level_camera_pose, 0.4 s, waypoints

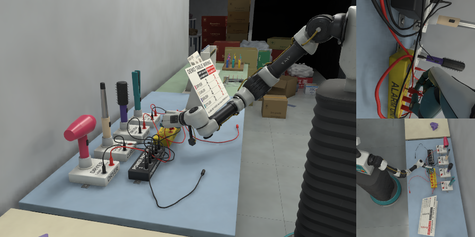R -37 515 1318, -6 47 88, -100 -4 -4, 1, tips 18 35 106, 19 56 108, 6 45 62, -10 43 56, -22 42 51. Base. Camera 1379, 0 34 94, 100 0 0
R491629579494547588400496496001t500500500i500500500m500500500r500500500l500500500 B500500500

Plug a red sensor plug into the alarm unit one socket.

R491631579495540591400496496000t503523485i505477482
